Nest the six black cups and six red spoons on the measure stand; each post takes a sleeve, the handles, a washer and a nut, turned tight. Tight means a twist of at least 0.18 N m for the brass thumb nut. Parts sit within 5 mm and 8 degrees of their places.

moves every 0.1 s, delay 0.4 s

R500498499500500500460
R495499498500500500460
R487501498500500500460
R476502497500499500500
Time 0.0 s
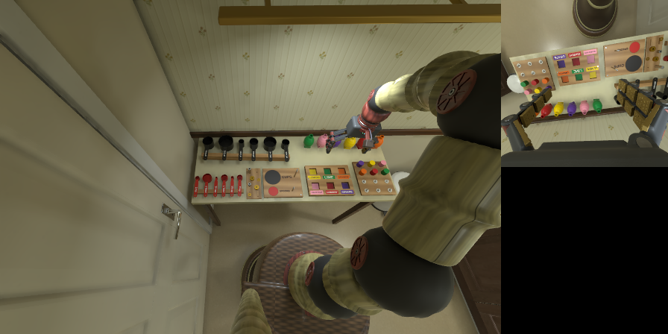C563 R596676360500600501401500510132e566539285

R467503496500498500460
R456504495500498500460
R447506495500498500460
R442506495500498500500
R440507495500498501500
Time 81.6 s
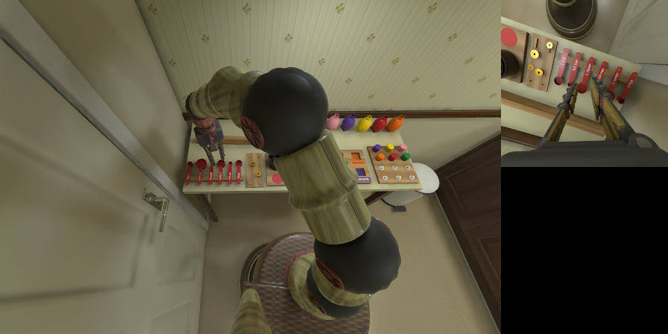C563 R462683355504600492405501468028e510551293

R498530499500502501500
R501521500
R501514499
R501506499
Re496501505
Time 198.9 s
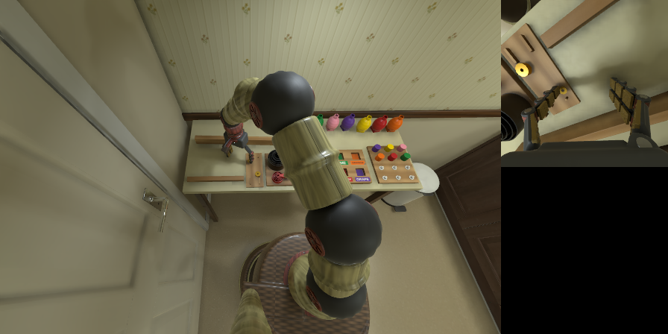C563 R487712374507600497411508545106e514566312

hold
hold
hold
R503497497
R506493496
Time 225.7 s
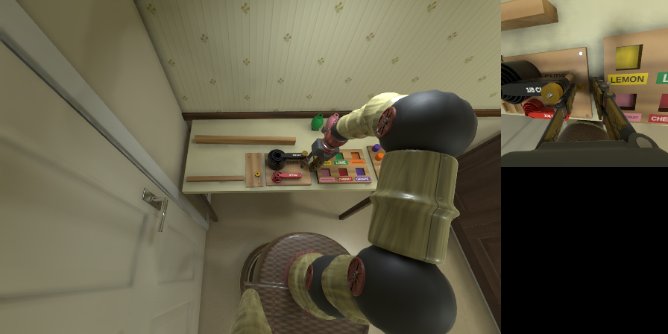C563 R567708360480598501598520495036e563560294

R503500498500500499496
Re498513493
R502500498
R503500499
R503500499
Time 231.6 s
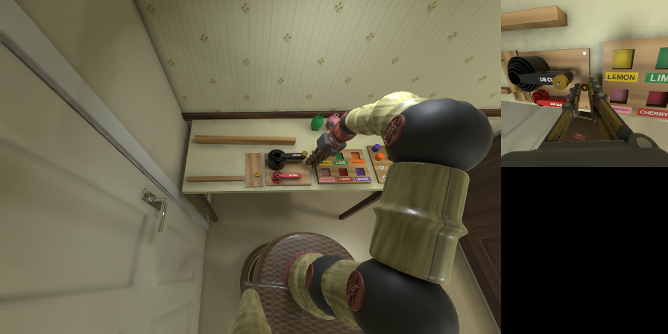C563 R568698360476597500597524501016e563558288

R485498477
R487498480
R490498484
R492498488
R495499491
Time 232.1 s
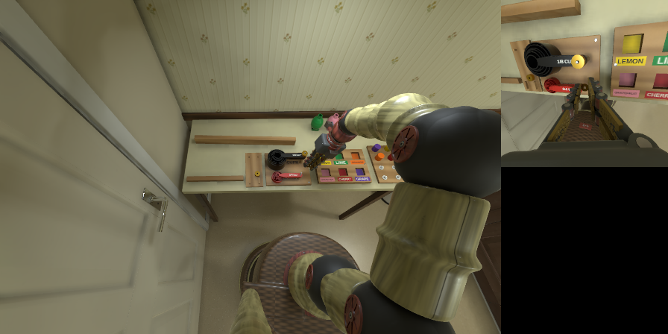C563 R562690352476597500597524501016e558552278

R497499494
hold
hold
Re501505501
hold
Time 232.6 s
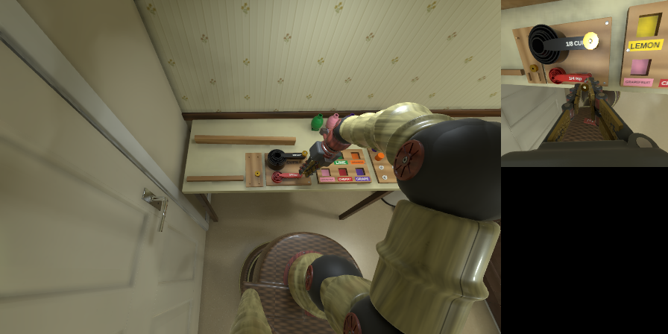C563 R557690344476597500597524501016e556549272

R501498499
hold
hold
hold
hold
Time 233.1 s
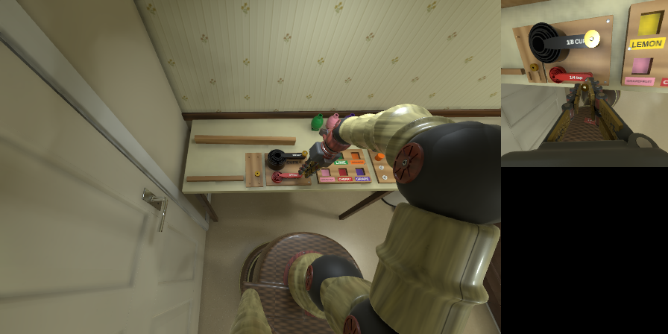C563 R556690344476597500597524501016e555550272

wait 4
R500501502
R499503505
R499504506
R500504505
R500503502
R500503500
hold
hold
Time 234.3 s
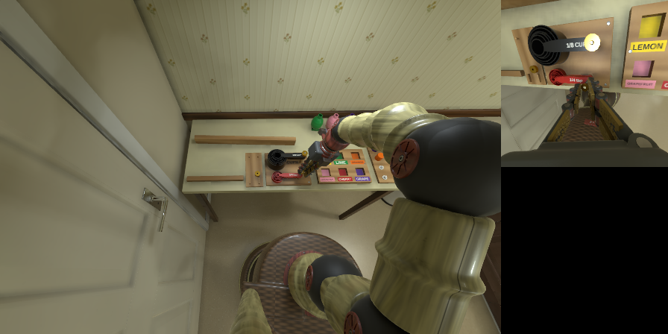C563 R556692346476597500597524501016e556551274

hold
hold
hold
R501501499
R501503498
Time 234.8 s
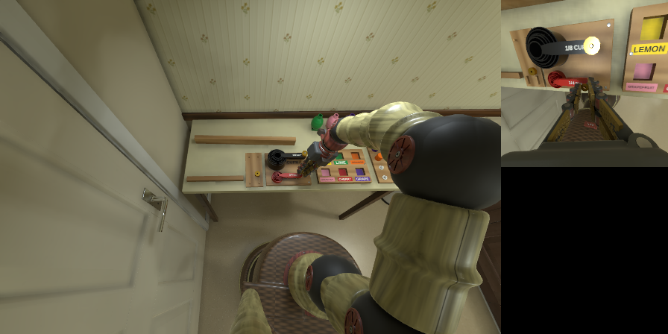C563 R556694346475597500597525501016e556552276

R501504498
R501503499
hold
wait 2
R500501499
R500503499
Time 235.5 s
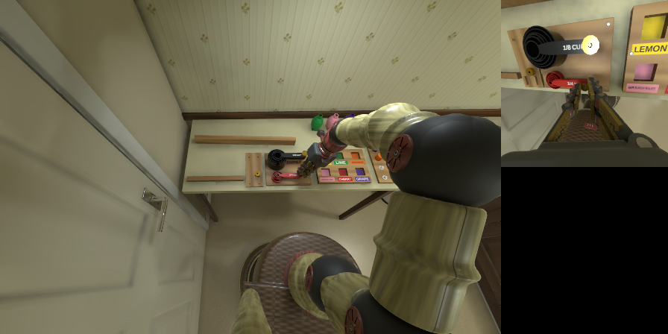C563 R556695346475597500597525501016e556552277

R500503499
R501500499500500500512
hold
hold
hold
hold
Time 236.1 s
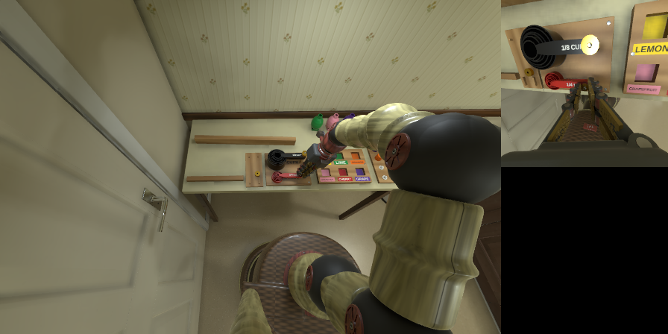C563 R556697346475597500597525501016e557553278

hold
hold
hold
R500489499500498500509
R498480499500495500500
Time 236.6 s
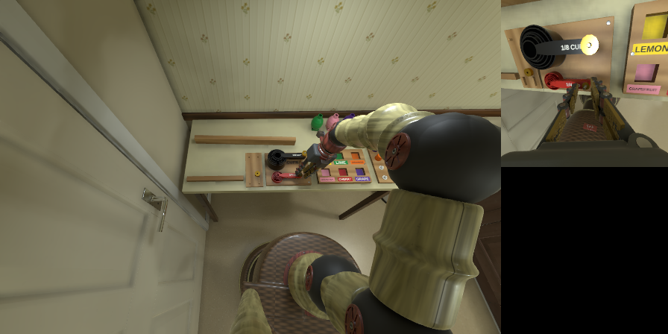C563 R556697346476597500597524501028e557553278

R493476499500485499500
R488481499500475498500
R485488501500468498500
R484496501500466499500
R485499500501466499500
R485499500502466499500
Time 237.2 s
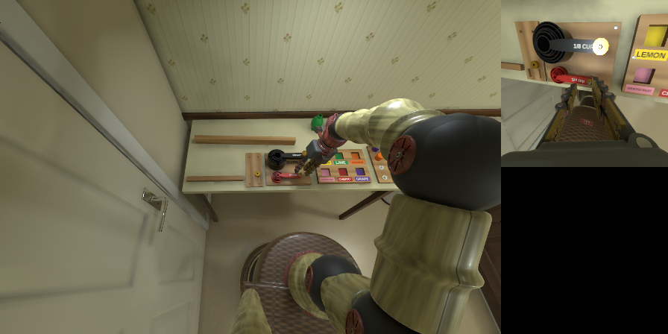C563 R554691346476597497597524511033e555551275

R485498500502466499500
R485498500502466499500
R485498500502467499500
R485499500502467499500
R486499500502467500500
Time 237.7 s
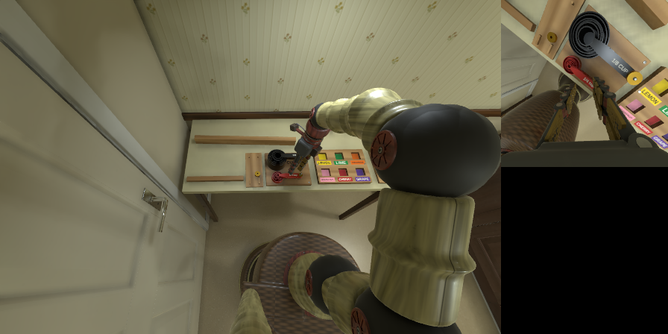C563 R546688347485598487574520565037e551550278

R486499500502466501500
R486498501502466501500
R485498501502467501500
R485499501502467501500
R485499500502466501500
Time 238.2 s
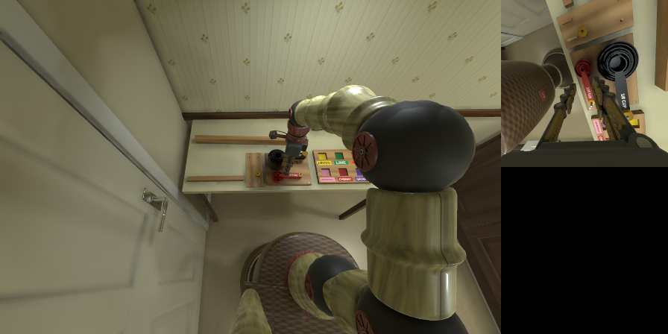C563 R537688348498599485516515597037e546551280

R485499500502466501500
R485498500502466502500
R485498501502467503500
R485498501502467503500
R484499501501466502500
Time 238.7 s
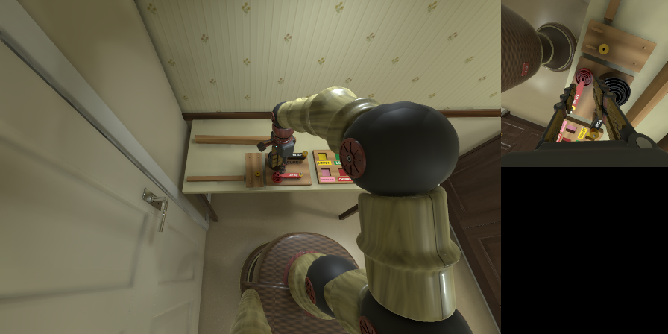C563 R530688348505599489461512591037e541550279

R484499501501466502500
R484499501501466503500
R485498500500466503500
R485498500500466503500
R485500501500467503500
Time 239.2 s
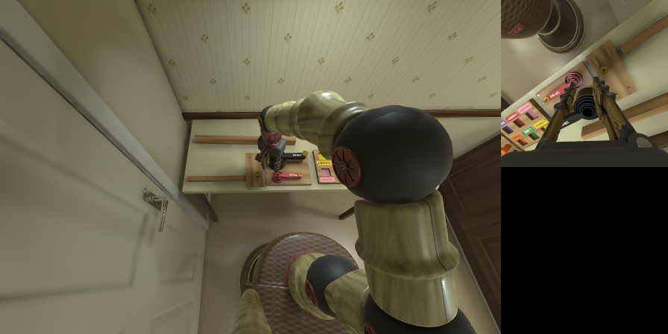C563 R520688349507600497412508546037e538550277

R485507500499467503500
R485513500499468503500
R490519500499477503500
R494521500500487502500
R499518498500494501500
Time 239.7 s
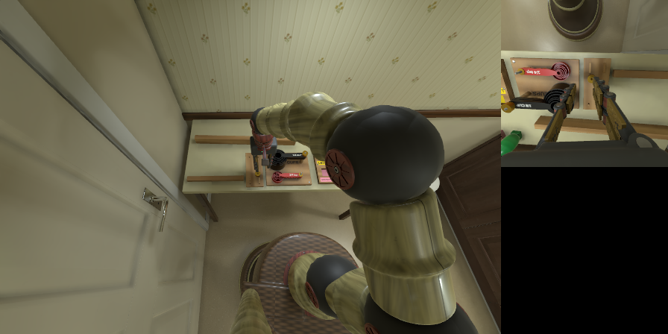C563 R511689350503600500401503486037e536549277

R500512498
R501505498
hold
R501498499
hold
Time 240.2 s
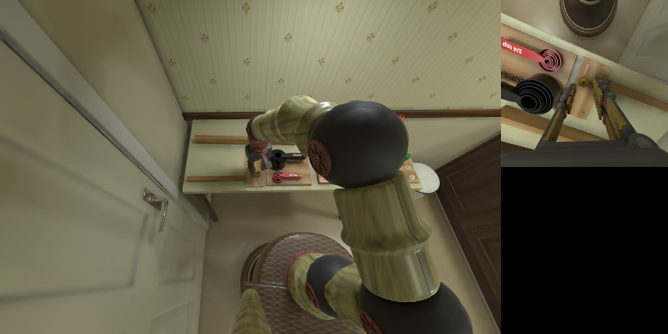C563 R507699350501600499410500457037e533554283

hold
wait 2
R501504499
R501510499
R502513500
R501512501
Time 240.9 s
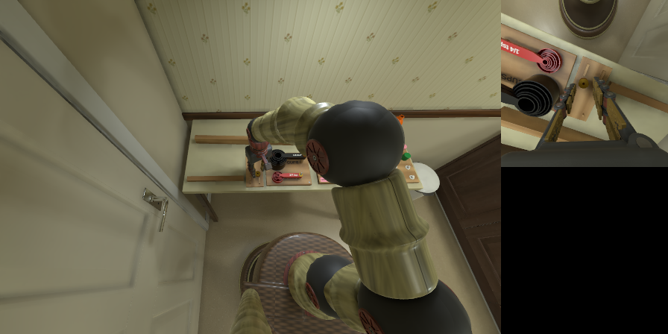C563 R507700351500600500410500457037e533555284

R501510499
R501506498
R501502499
hold
hold
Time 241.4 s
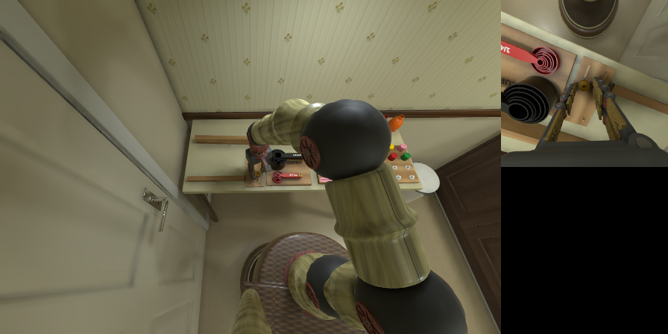C563 R507706351500600499410500457037e532557287

R501498499501499500479
hold
R501498498500500500500
R501498499
hold
hold
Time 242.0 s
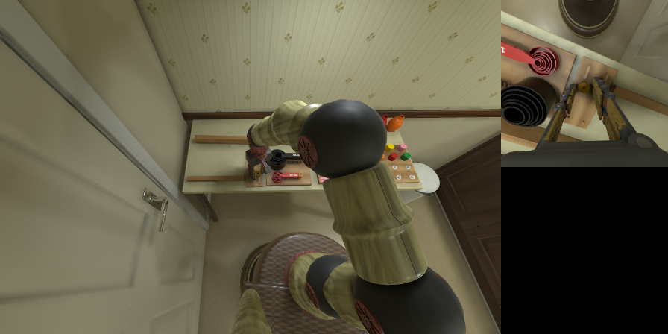C563 R508708351500600500410500457037e531558288

hold
hold
hold
R501498499500500500490
hold
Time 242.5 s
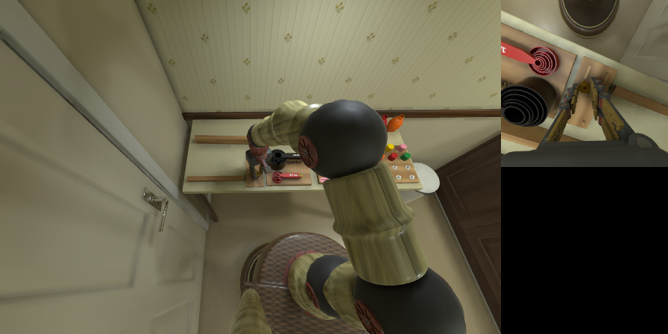C563 R508708351500600500410500457024e531558288

hold
hold
hold
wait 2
R501491499
R501482499
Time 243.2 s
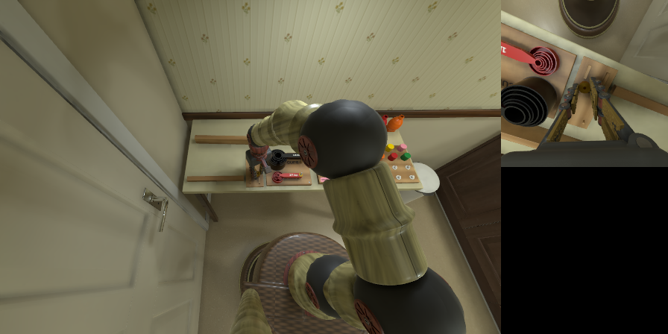C563 R508708351501600500410500457023e531558288

R500469499
R502460498500498500500
R510457498500488500500
R520463496499476500500
R529477495499466500500
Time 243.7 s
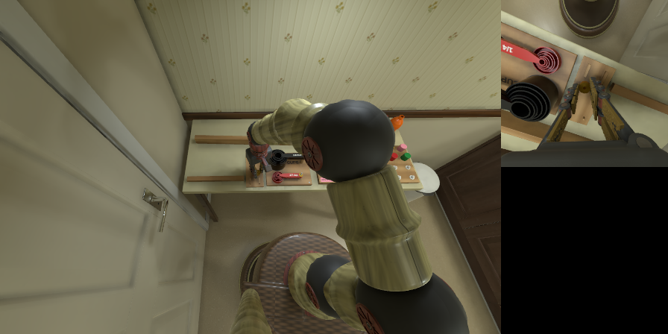C563 R508703351500600500410500457023e532557286

R533491494499460500500
R534498494499457500500
R534499493500456500500
R534498493500456500500
R535498492500457500500
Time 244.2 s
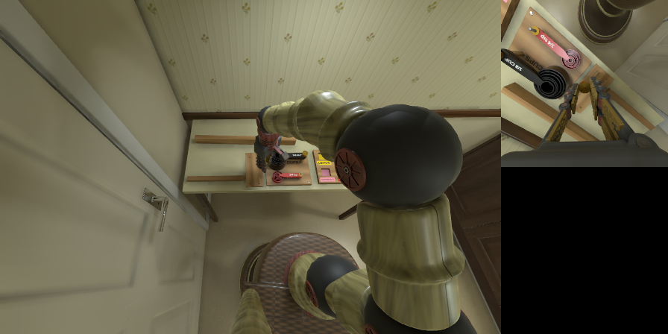C563 R515687350500600500427500431023e538548276

R535498493500457500500
R535498493500457500500
R533499493500458499500
R531499494500460499500
R526500495500466499500
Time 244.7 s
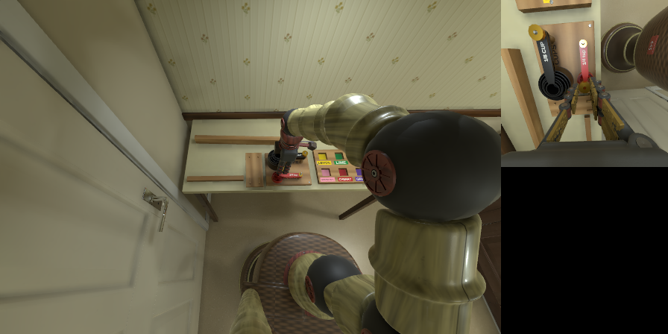C563 R532687347499600500498500400023e544546272

R521502496500474500500
R513505497500484500500
R507506498500492500500
R503503498
R501500498501499500500
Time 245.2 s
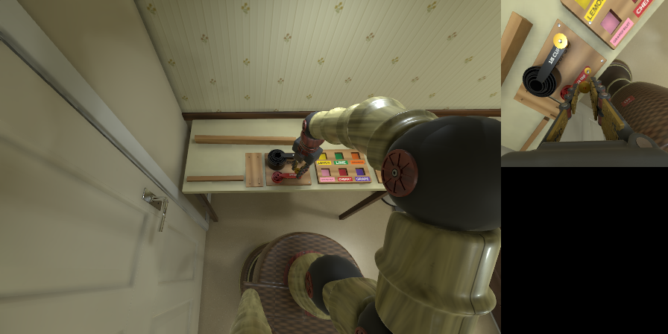C563 R548687344500600500565500424023e548545269

Re499516488
R501499499500500500500
R501498499
hold
hold
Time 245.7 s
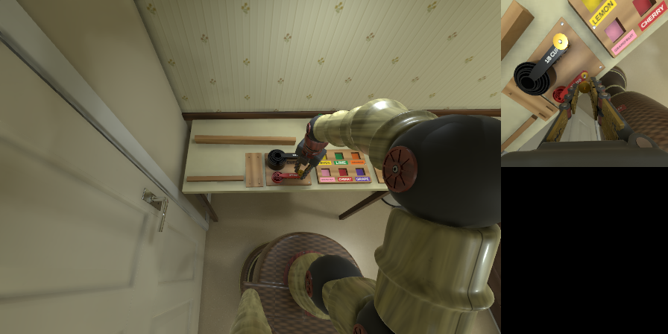C563 R552689343500600500576500435023e549545270

hold
hold
hold
hold
R504500503
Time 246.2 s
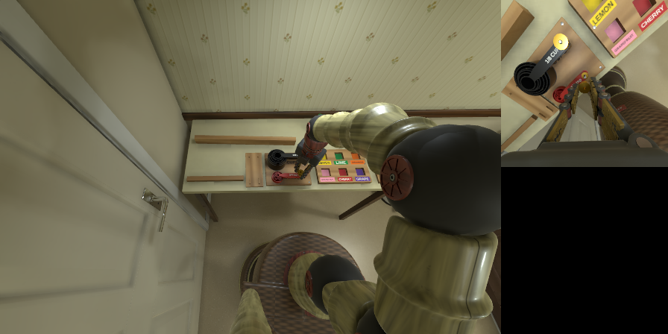C563 R552689343500600500576500435023e549547269

R508502506
R508505506
R505506503
R502507500
R501505499
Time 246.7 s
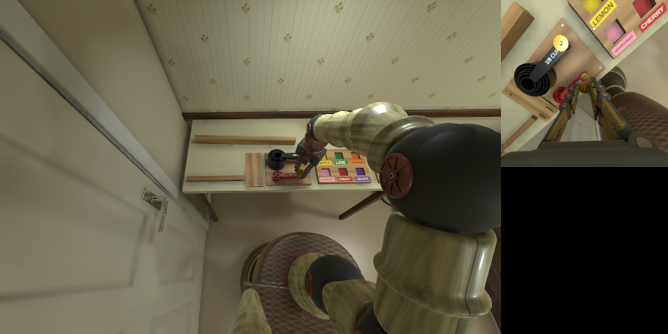C563 R553690345500600500576500435023e550547270

hold
R500500499
hold
hold
R500502499
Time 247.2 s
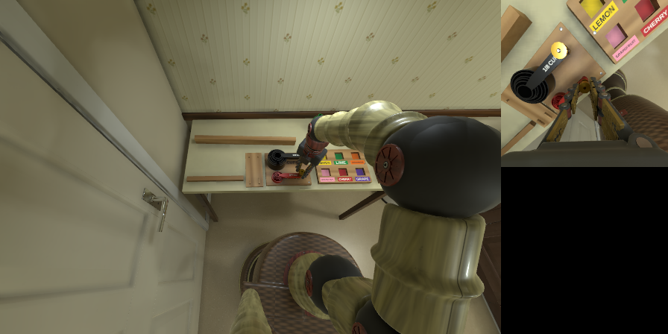C563 R555693346500600500576500435023e550549273

R500505498
R500506498
R500504499
R500502499
hold
R500499498
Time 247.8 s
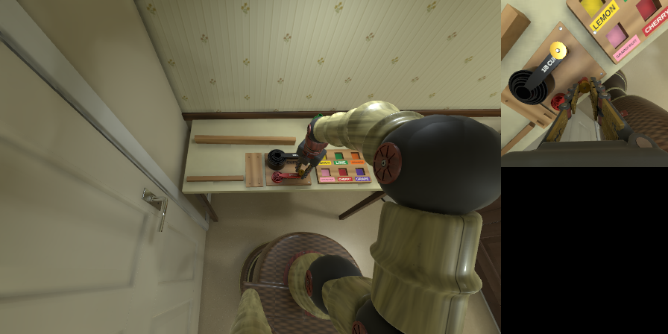C563 R554694346500600500576500435023e550550274

hold
hold
R500498499500513500505
R500498499500527500500
R500498499500541500500
R500498499501551500500
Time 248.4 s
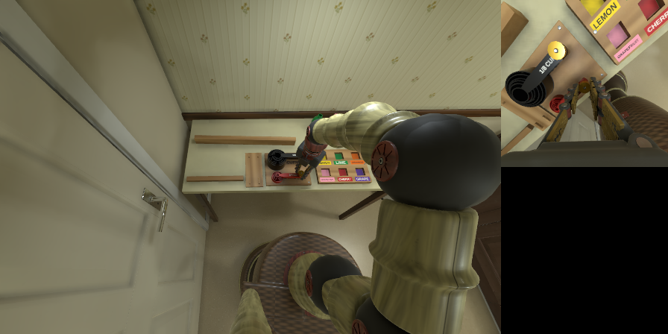C563 R554696346501600500576500435023e550551275

R500499499501556500500
R501499499500557500500
R501498499500557500500
R501498499500556499500
R501498498500556499500
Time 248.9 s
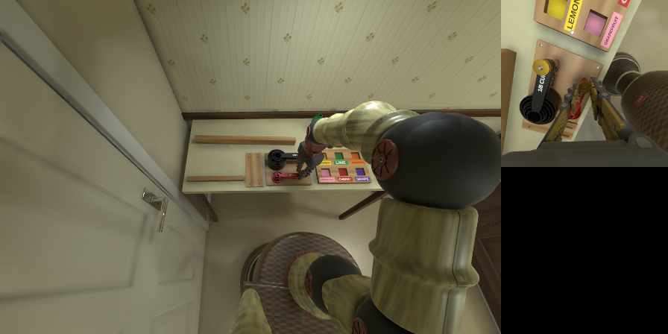C563 R554696346500600500531500405023e550550275

R501498498500556500500
R501498498501556500500
R501498498501556500500
R501498498500556500500
R501498497500556500500
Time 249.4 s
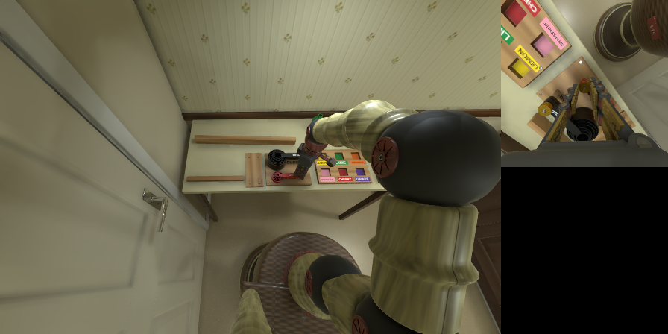C563 R555696346501600500435500424023e550550276

R501498497500556500500
R501498497500556500500
R500499497499556500500
R500499497500556500500
R500498497500557499500
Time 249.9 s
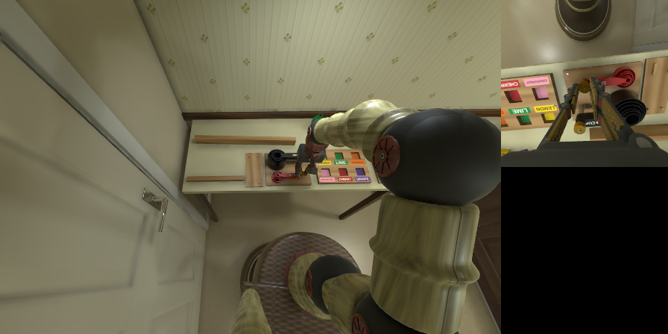C563 R555696346500600501401500516023e550550276

R500498497500557499500
R500499497500556500500
R499499497500556500500
R499499497500556500500
R499499497500556500500
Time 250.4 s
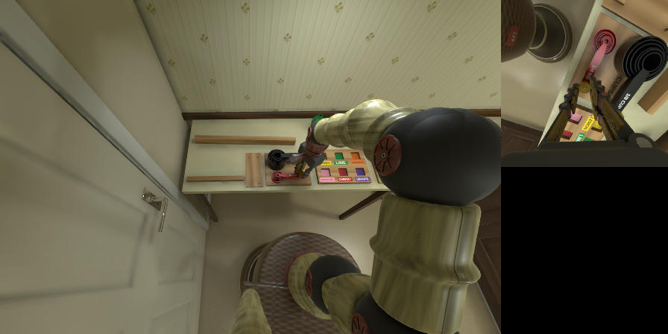C563 R555697346501600501463500593023e550549276

R499499498500556500500
R499499498500554500500
R499499498501546500500
R499499498501535500500
R499498498500520500500
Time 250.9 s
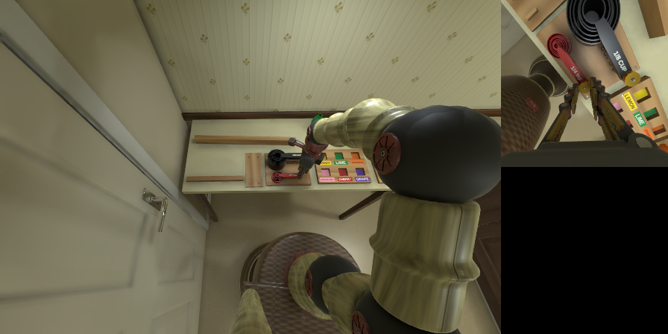C563 R555697346501600500552500586023e550549276

hold
hold
R500498498500500500500
Re499517488
Re499517488
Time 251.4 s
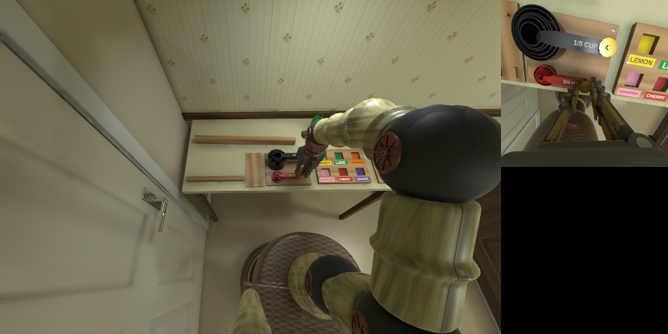C563 R555697346500600501598500522023e550549276

hold
hold
R500499498500499500511
hold
hold
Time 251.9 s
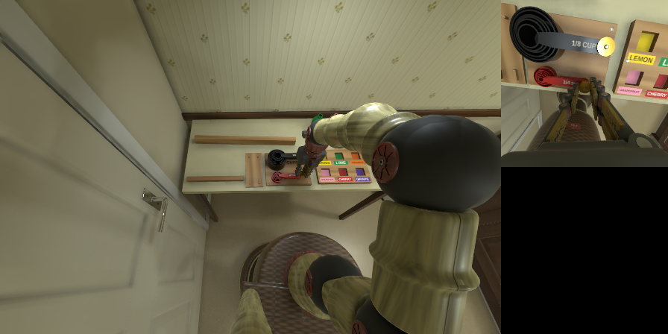C563 R555697345500600500598500518023e550551274

hold
R500498499
hold
hold
hold
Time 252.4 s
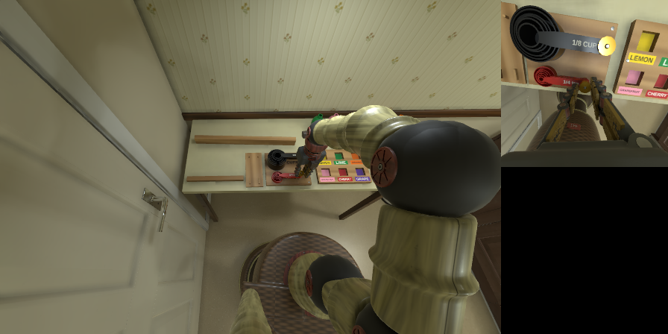C563 R555697346500600500598500519031e550552274

R501499499500498500500
R501499499500487500500
R501498499500474501500
R502498499500460501500
R502499499500450500500
R501499499500445500500
R501498499499444501500
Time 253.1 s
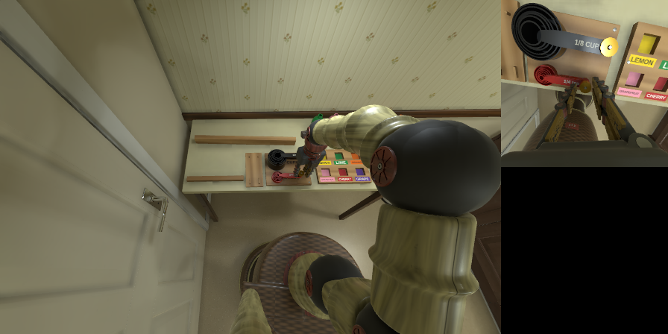C563 R555697346501600500597499522035e550552274

R502498499499444501500
R502498499500444501500
R501499499500443501500
R501499500500443500500
R501499500500444500500
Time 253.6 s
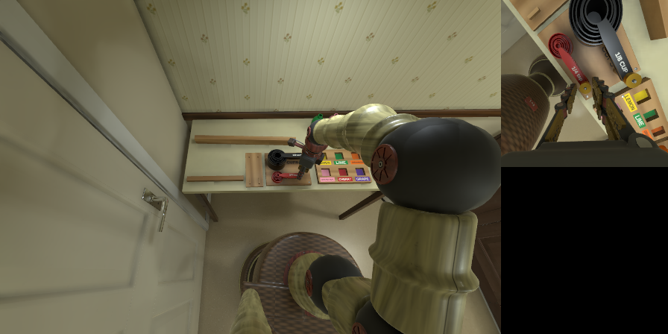C563 R555697346500600500541500591035e550551275

R501498500500444501500
R501498500500444501500
R501498500500444501500
R500499499500444500500
R500499499500444500500
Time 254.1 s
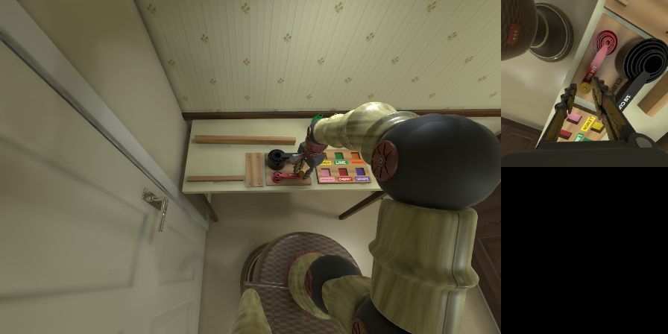C563 R555697346501600500451500587035e550551275

R500499499500444501500
R501498500500444501500
R501498499500444500500
R500499499500444500500
R499499498499444500500
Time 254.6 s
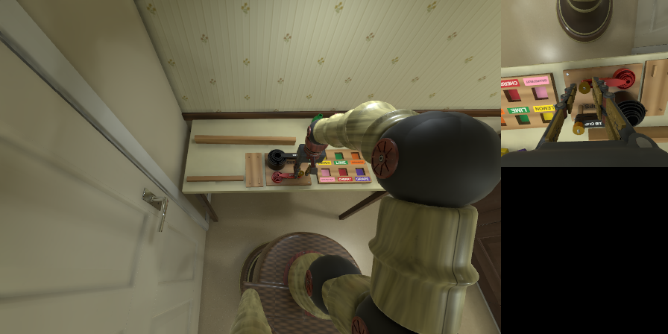C563 R555697346501600500400501494035e550550276

R500499498499444501500
R500498499500444501500
R501498499500444501500
R501498499500444501500
R501499498500444501500
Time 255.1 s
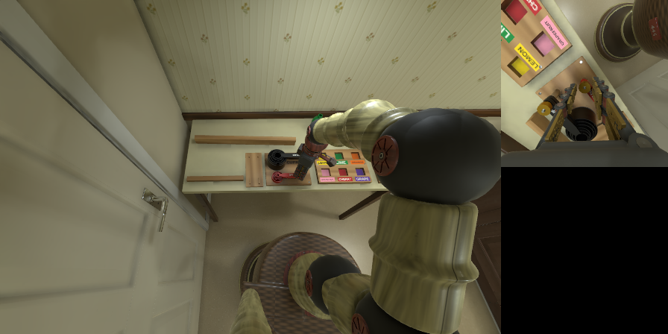C563 R555697346501600500454500411035e550550277

R501499498500444500500
R500498498500446500485
R500498498500454501500
R501499498500465501500
R502499498500480500500
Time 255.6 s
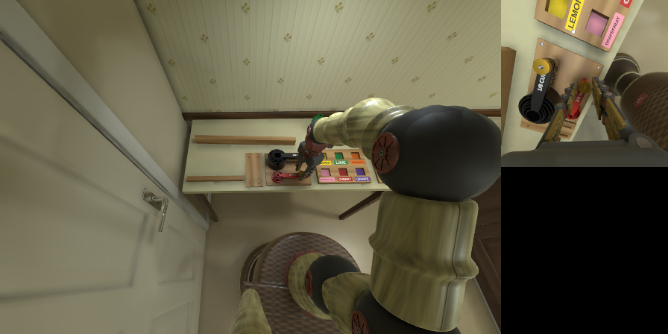C563 R555697346500600500552500414035e550549277

R501498499500495500500
R500498499500512500500
R500499499500527500500
R500499500501541500500
R500499500501551500500
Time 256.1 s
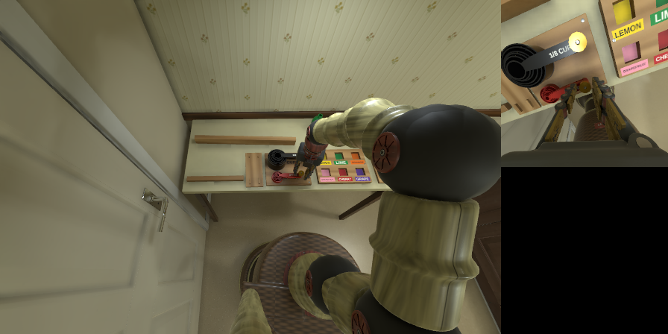C563 R555697346500600500595500469034e550549277

R500499500500555500495
R500499500500556500500
R501499500500556499500
R501499500500556499500
R501499500500556499500
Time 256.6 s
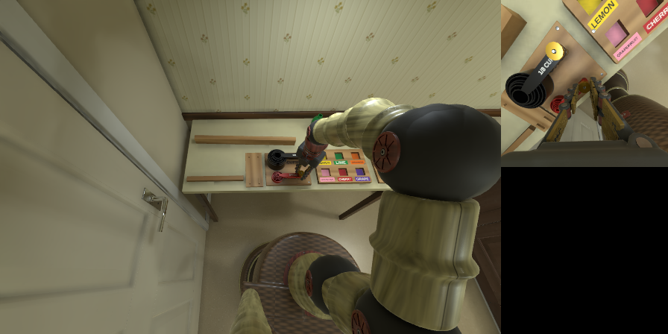C563 R555697346500600500567500425024e550549277

R502499499501557500500
R502499499501556500500
R502499499500556500500
R502499498500556499500
R502498498500556499500
